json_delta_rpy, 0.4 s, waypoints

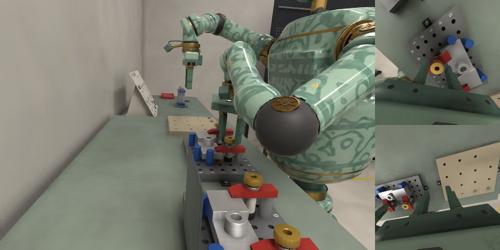R 421 -200 187, 0 0 -100, 0 -100 0, 40. L 327 95 75, -1 0 -100, 69 -72 0, 40. Base. Camera 514 704 269, -10 -96 -25, -99 9 6

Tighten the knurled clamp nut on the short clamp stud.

{"right": {"position": {"x": -0.3, "y": -0.2, "z": -0.9}, "rotation": {"roll": 0.3, "pitch": 0.1, "yaw": 0.1}}, "left": {"rotation": {"roll": -0.3, "pitch": -0.4, "yaw": 3.6}}, "base": {"forward": 0.1, "left": -0.2, "turn_left": 0.0}}
